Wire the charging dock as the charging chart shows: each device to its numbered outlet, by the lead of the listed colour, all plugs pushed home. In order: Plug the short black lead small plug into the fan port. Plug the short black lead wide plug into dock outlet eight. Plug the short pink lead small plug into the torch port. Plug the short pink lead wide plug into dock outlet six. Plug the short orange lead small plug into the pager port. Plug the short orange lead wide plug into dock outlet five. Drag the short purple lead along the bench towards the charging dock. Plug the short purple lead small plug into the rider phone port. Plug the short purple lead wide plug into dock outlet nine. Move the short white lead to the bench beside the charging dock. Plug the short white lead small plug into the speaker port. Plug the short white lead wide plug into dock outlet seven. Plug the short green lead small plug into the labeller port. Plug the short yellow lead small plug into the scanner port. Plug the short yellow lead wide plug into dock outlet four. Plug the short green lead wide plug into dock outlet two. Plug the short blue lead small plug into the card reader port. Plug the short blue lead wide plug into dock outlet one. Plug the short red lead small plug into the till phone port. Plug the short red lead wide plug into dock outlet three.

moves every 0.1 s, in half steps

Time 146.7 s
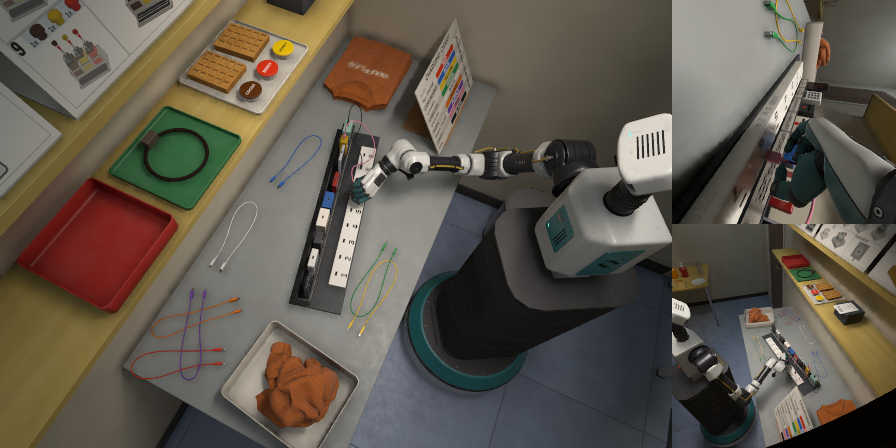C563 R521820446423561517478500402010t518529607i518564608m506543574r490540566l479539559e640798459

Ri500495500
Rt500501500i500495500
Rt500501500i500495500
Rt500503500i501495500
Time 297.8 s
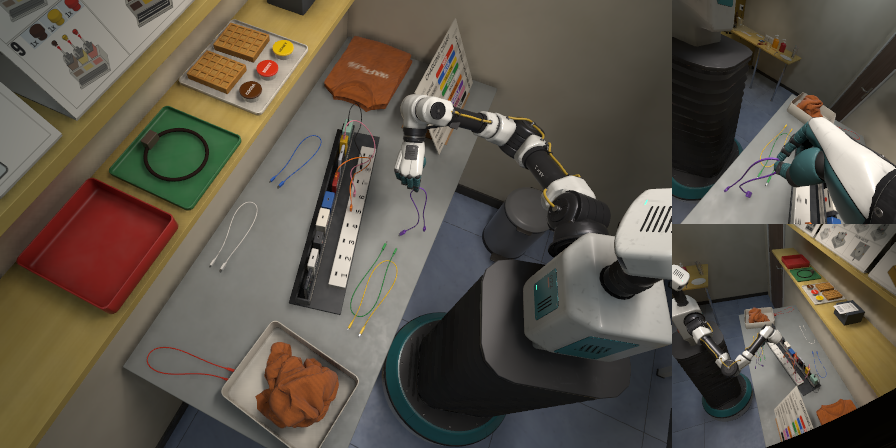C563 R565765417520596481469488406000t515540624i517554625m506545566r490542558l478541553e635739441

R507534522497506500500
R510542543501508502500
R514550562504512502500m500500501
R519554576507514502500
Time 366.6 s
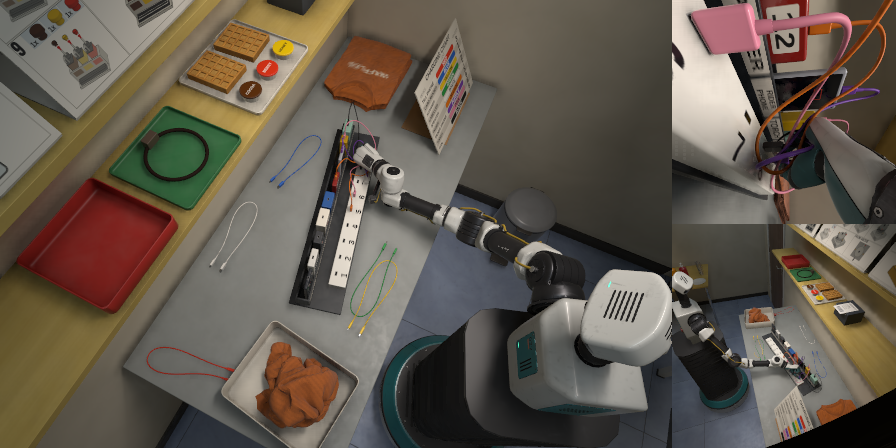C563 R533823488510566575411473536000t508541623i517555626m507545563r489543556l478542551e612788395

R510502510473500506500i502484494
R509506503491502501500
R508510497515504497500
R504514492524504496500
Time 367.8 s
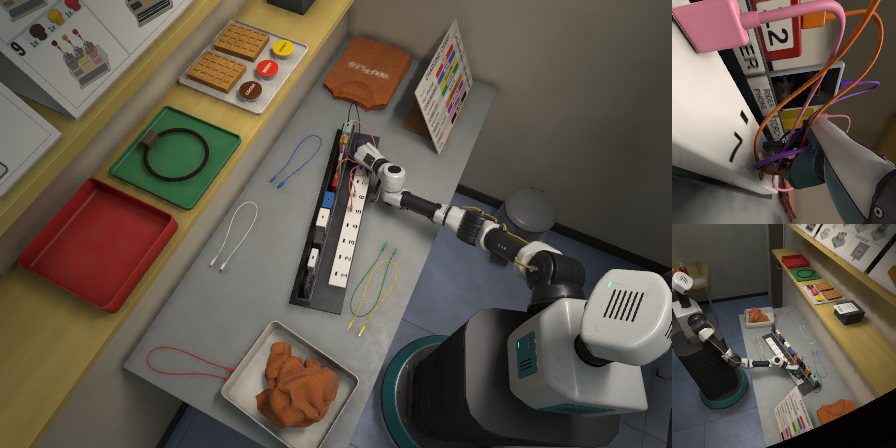C563 R534824488509567574412470538000t509541623i518556626m507545563r489543556l478542551e612788394

R507494500
hold
hold
hold
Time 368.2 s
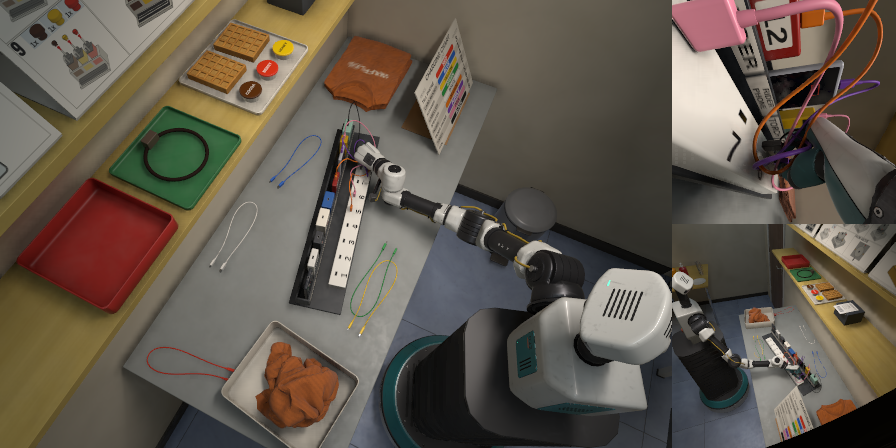C563 R534824489509567574412471538000t510540623i519556626m507545563r489543556l478542551e613788395

hold
hold
Rt506510497i500486494l500500501
Rt506501499i500495497m500499505r500498504l501498502
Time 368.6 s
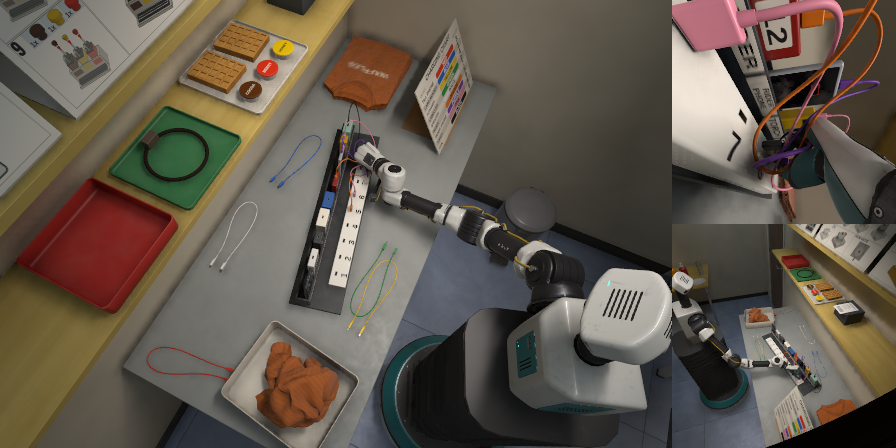C563 R534824489509567574412471538000t510540623i518556626m507545563r489543556l478542551e613788395

Rt505490501i498507499m500499508r501496505l501499504
R504496499500500500500t505488501i498511500m500500508r501498505l501498504
Rt503487501i498512500m500500506l500499503
Ri498508500m500500502r500500502
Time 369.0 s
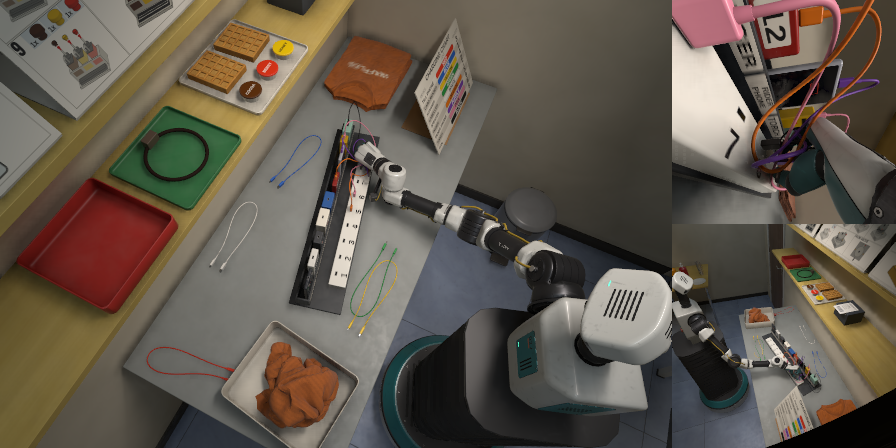C563 R534823489509567574412471538011t513530624i516566625m507544572r490540562l478540556e613788395

Rt503492501i499502500m500500502r500500502l500500502
Rm500500501
R503496498t504494501r500500502
R502492496t504494501m500499501r500500502l500500502
R502490496t504494501
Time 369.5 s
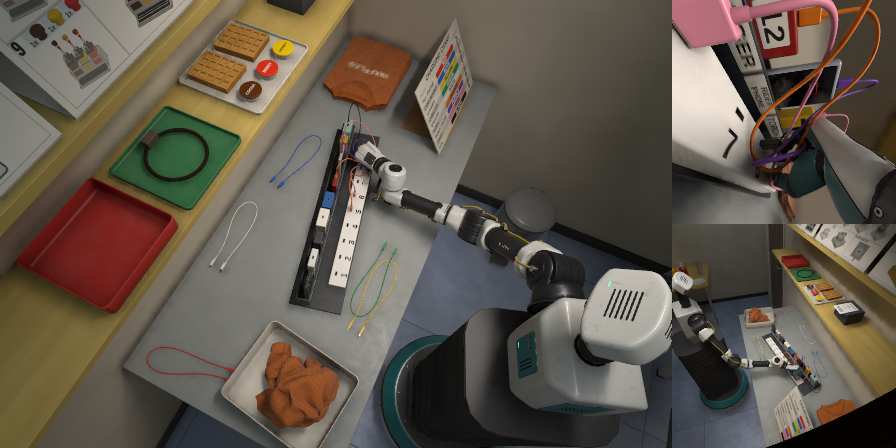C563 R534823489510567574412471538014t514527624i515567625m507544574r490540564l478540558e613788395

Rr500500502
Rl501499501
Rt502498501
hold
R503494498500502500500t501499501
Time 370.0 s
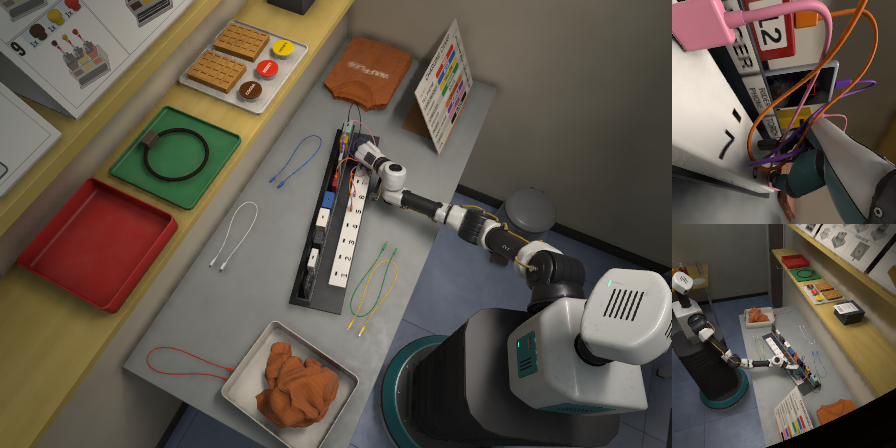C563 R534822489510567574412471538016t516524625i515567625m507543574r490540566l479539559e613788395

R501478494499510498500t500505499i501495499r500500499
R502456492497518495500t500511498i501489498m500500497r500500497l500501498
R503436486493522493500t500516496i502485496l501500497
R509430484489524491500m500500497r500500497l501500497
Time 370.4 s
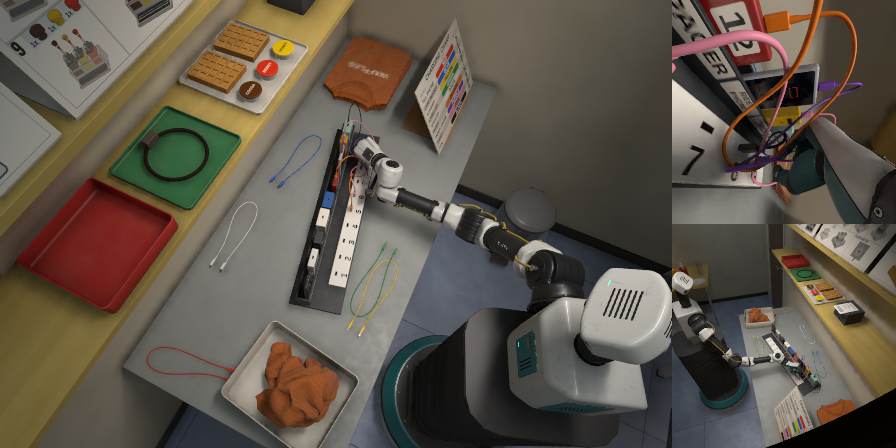C563 R535815487520569569416475549000t516536622i517555623m507543571r491540564l479539557e611787395

R516428484487524487500t499494501i499508502m499500502r500500502l500500502
R519426485484520487500l500500502
R525420483477518484500r500500502
R531412481473514482500r499500501l500500501
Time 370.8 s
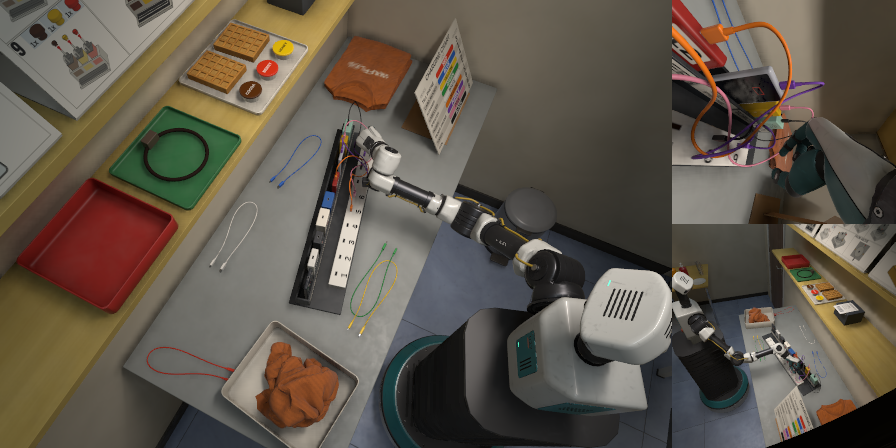C563 R539800484536574556422490562011t515528624i515565625m506543574r491540566l479539559e607782398

R539402479468508478500
R543394478464502479500
R532382490467490486500
R514380507473476499500
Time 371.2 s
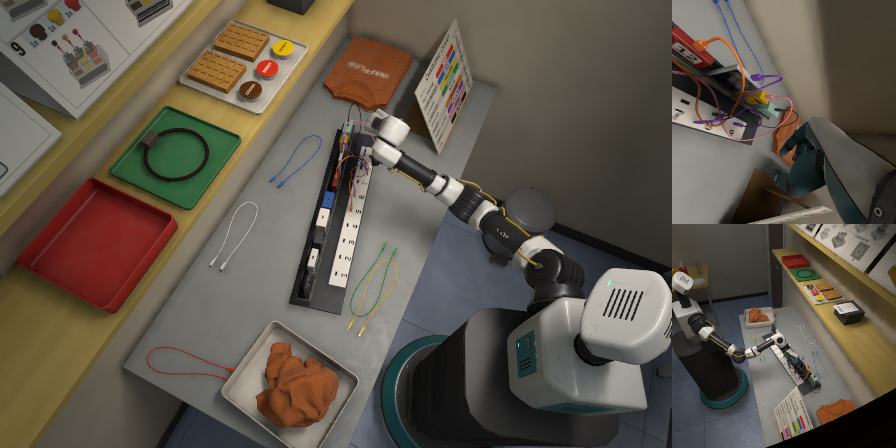C563 R546780481544580541421513560012t515527624i515565626m506543574r490540566l479539560e604771405

R492386527483466514500
R478396539492464524500
R472410541501468530500
R475424534504474531500
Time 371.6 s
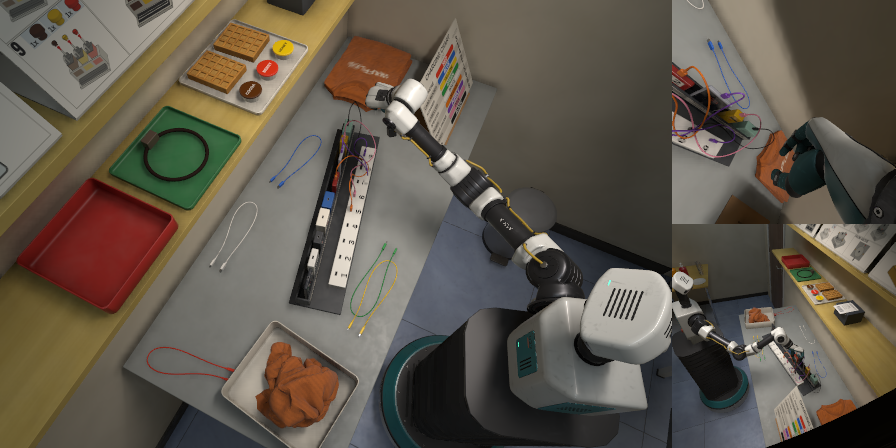C563 R541761488520587544408502539012t515527624i515565626m506543574r490540566l479539560e603757410

R485452520504484519500
hold
hold
R502498496501500502500
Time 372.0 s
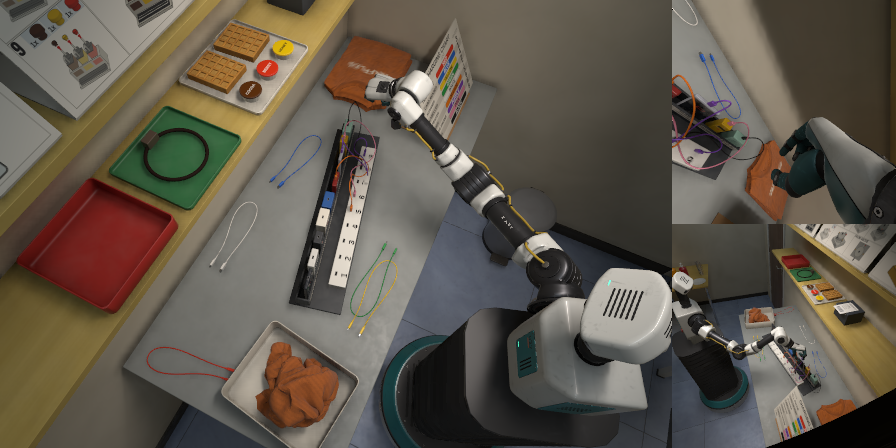C563 R539757490513588546406496534012t515527624i515565626m506543574r490540566l479539560e603754411

R503496498
hold
B499499503
B497496512
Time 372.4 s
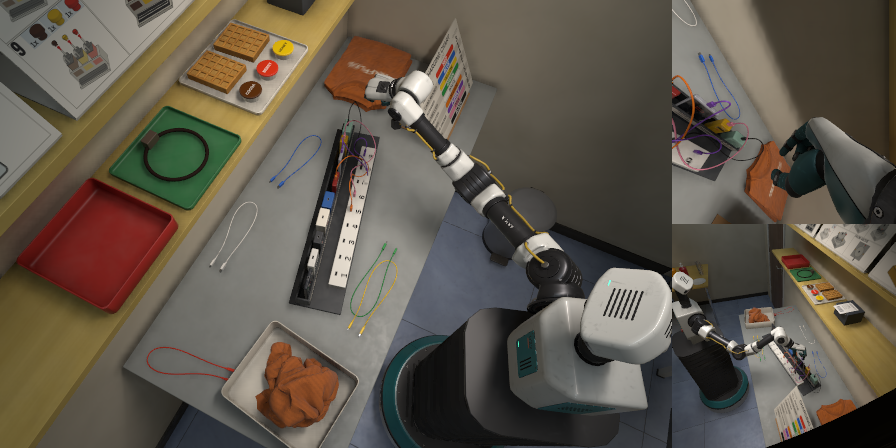C563 R538757490512588546406495534012t515527624i515565626m506543574r490540566l479539560e603754412

B494492525
B491488539
B489484551
B487480561
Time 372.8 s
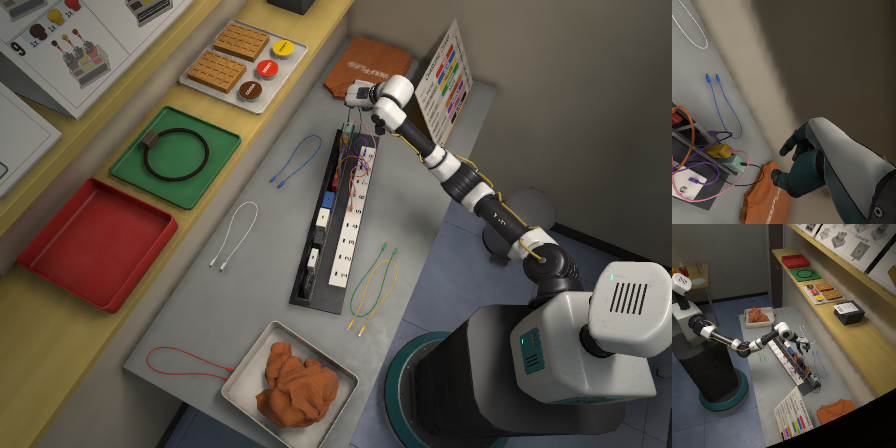C563 R520757483507588547403495522012t515527624i515565626m506543574r490540566l479539560e595754413

B485477570
B483476576
B482475580
B482474581
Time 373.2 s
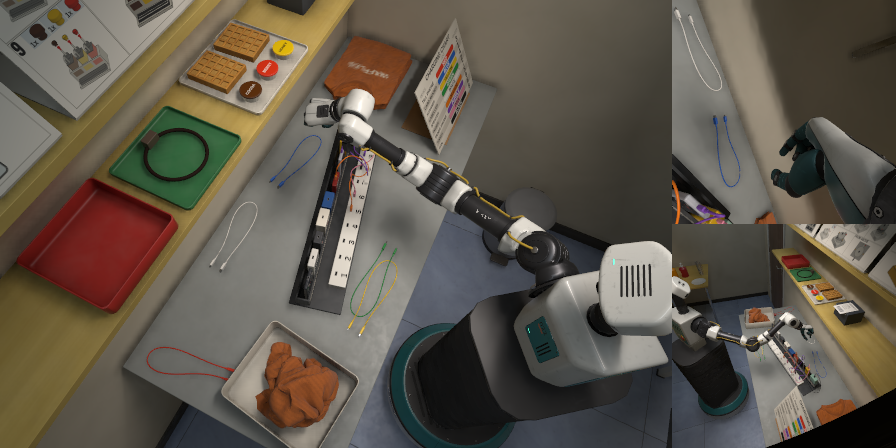C563 R488757464496588547400495501012t515527624i515565626m506543574r490540566l479539560e578754411

B483474579
B484476575
B486478567
B487481559
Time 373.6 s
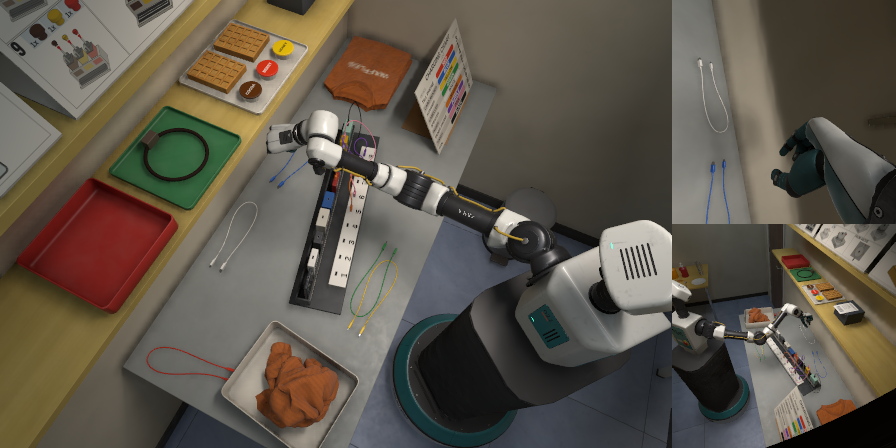C563 R463757440487588546402495480012t515527624i515565626m506543574r490540566l479539560e561754407

B489485547
B492490535
B495493522
hold
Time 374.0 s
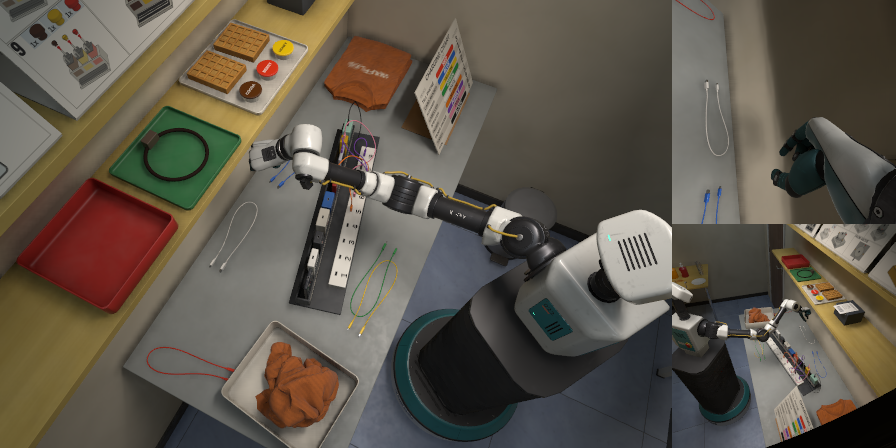C563 R454757428483588544404495472012t515527624i515565626m506543574r490540566l479539560e553754403

hold
hold
hold
hold
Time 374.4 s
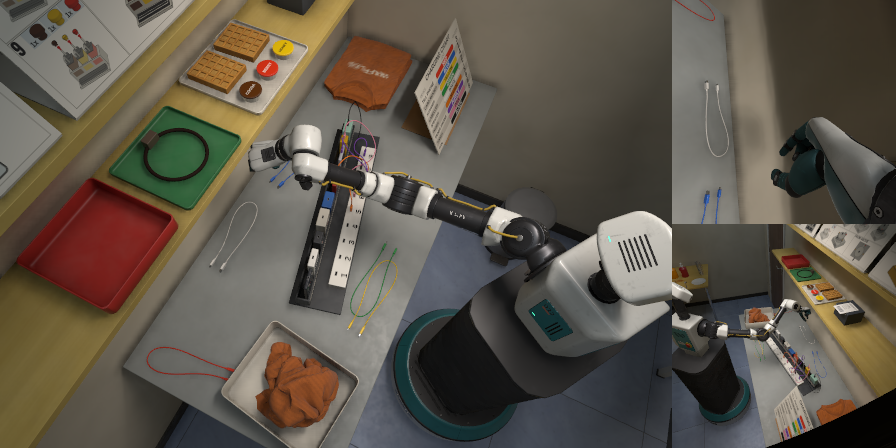C563 R454757428483588544404495472012t515527624i515565626m506543574r490540566l479539560e553754403

R504498500
R504508498e498510500
R504524498e498526502
R502542498e498544504
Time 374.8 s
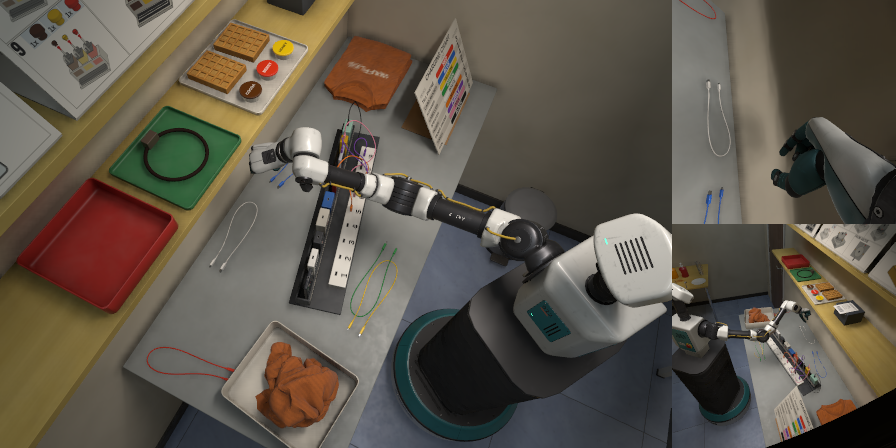C563 R454761428483588544404496472012t515527624i515565626m506543574r490540566l479539560e553757404

R502552498e500550508
R502558498e504554510
R504552498e504550512
R504544498500500500500e502546510
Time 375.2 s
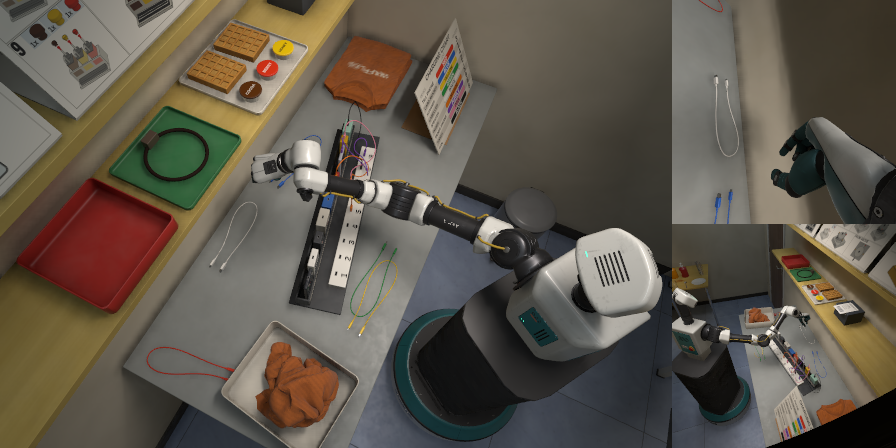C563 R453773428483588544404496472012t515527624i515565626m506543574r490540566l479539560e554767406

R506538498e500542508
R506538500e502542510
R506542500e503544514
R504538500e503540514
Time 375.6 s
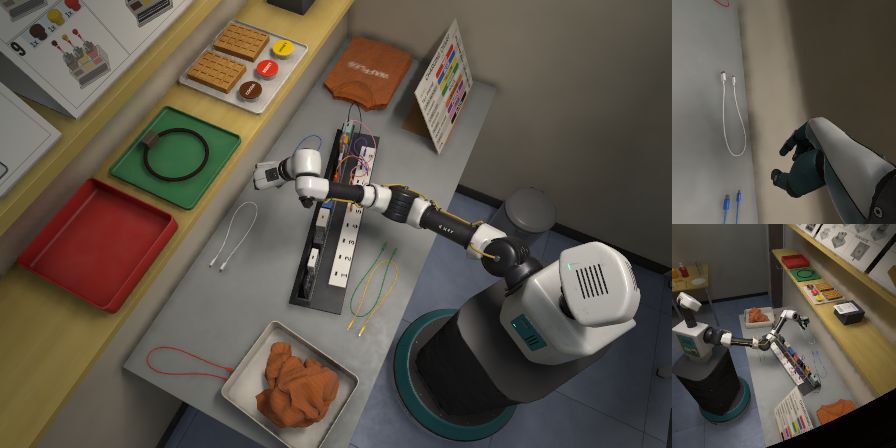C563 R454782428483588545404496472012t515527624i515565626m506543574r490540566l479539560e554776409

R504526500e500536510
R506508500e498520506
R506496498
R506490500500500502500
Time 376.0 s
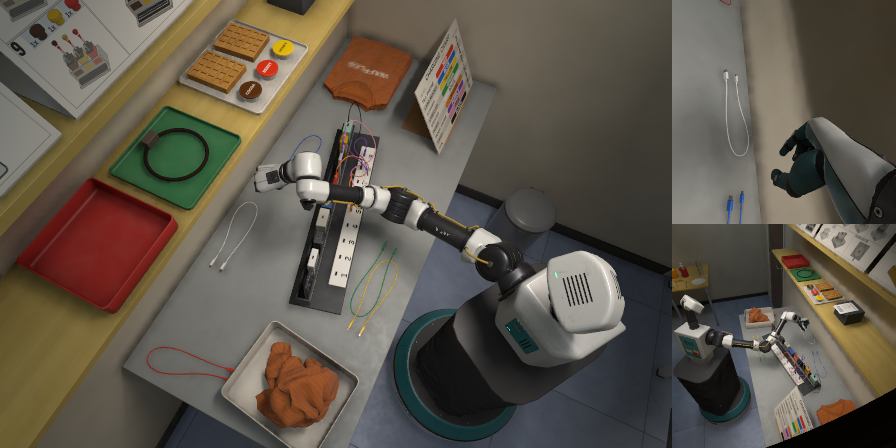C563 R454784428483588544404496472012t515527624i515565626m506543574r490540566l479539560e554781410

hold
R504500500
hold
B501497500
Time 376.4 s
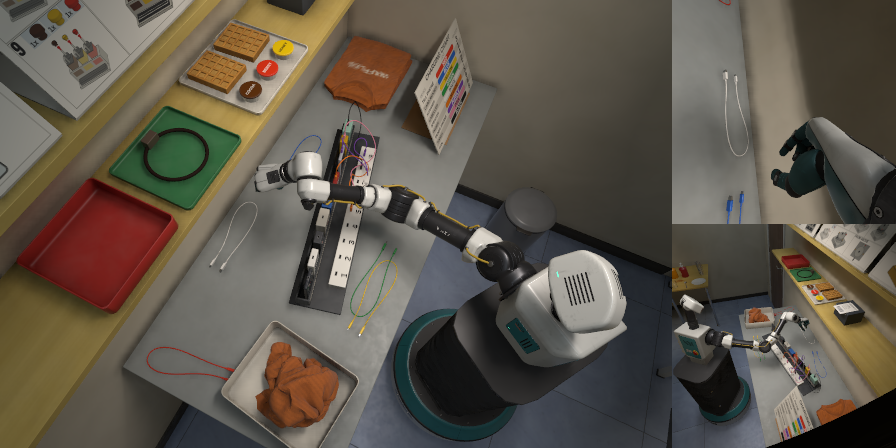C563 R454785428482588544404495472012t515527624i515565626m506543574r490540566l479539560e555780411

B507488500
B515476500
B520468500
B518469500
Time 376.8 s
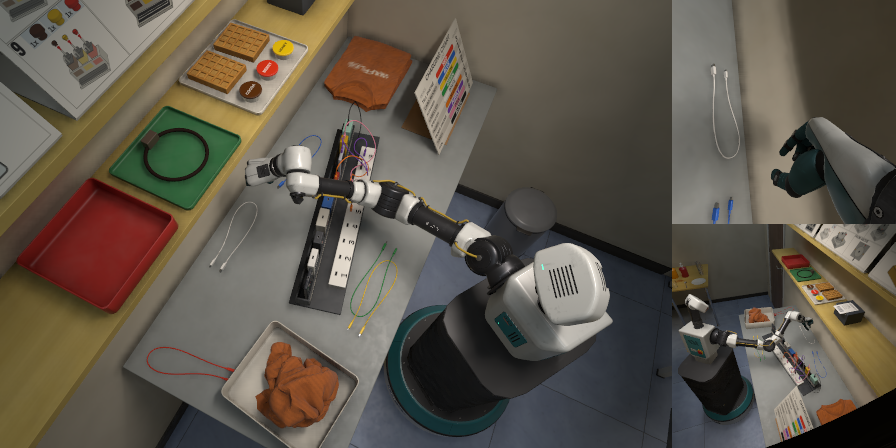C563 R444785434482588544404495472012t515527624i515565626m506543574r490540566l479539560e547780415

B511481500
hold
hold
hold
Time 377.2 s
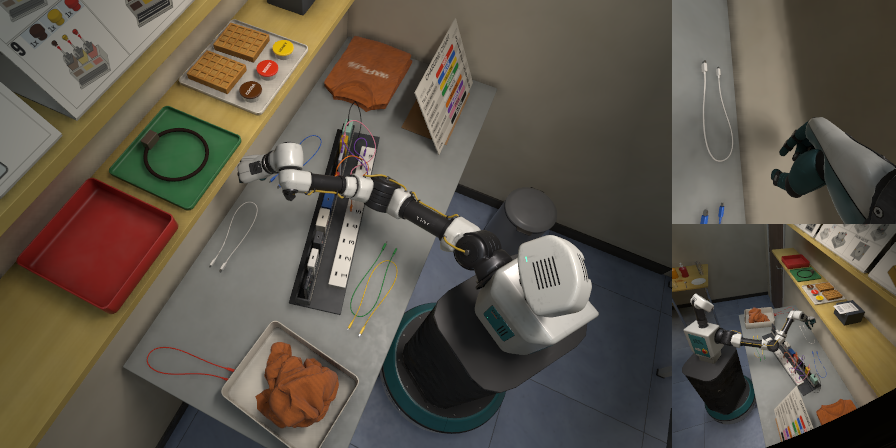C563 R442783435482588545404495472012t515527624i515565626m506543574r490540566l479539560e543780419

hold
hold
hold
hold
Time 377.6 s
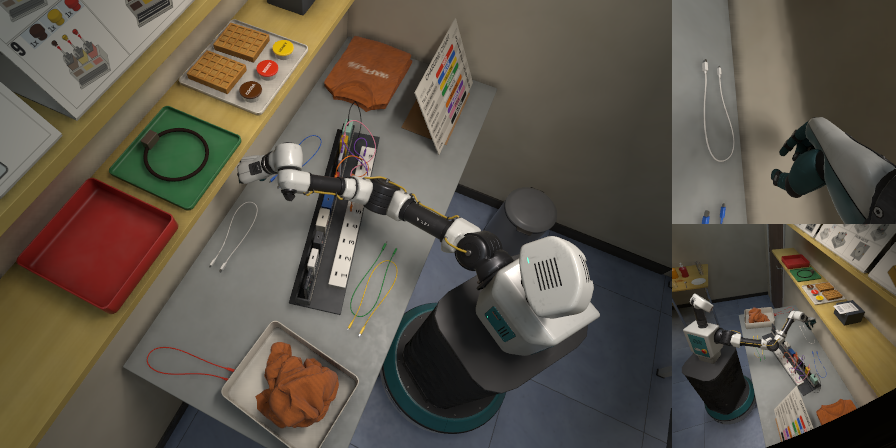C563 R441785436483588544404495472012t515527624i515565626m506543574r490540566l479539560e542781418

hold
hold
hold
hold
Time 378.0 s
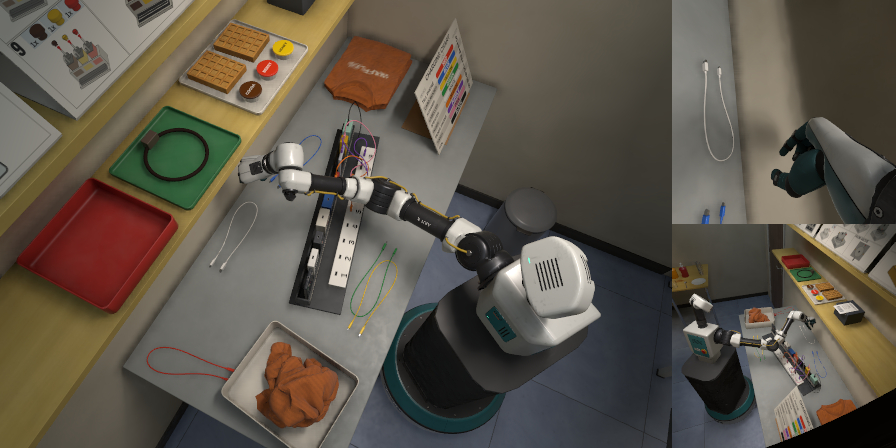C563 R441785435482588544404495472012t515527624i515565626m506543574r490540566l479539560e542780418

E488495
E462482
E427466
E397451
